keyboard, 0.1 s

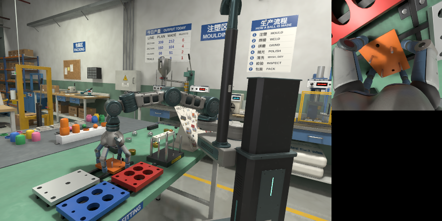R -231 377 804, -1 100 1, -97 -1 25, 126, tips 0 -74 158, 60 0 158, 0 71 158, -61 0 158. Base. Camera 1207, 1 15 99, 100 -5 0

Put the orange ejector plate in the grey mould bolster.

> x21 thumb 0 9 -1 index -14 0 -4 middle 0 -14 -3 ring 13 0 -4
